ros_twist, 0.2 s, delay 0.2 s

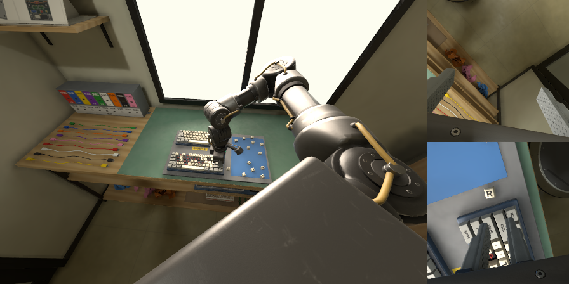R 409 -275 858, -5 -5 -100, -72 69 0, 22. L 432 450 1196, 0 0 -100, 0 100 0, 110. Head -33 50. Camera 115 -41 1459, 54 -35 -77, -54 -84 0

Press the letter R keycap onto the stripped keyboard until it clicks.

right_twist: {linear: {x: -0.018, y: -0.018, z: -0.070}, angular: {x: -0.05, y: 0.05, z: -0.02}}
right_gripper: {position: 0.022}
left_twist: {linear: {x: -0.001, y: 0.000, z: 0.000}, angular: {x: 0.00, y: 0.00, z: 0.00}}
left_gripper: {position: 0.110}
head: {pan: 0.00, tilt: 0.00}
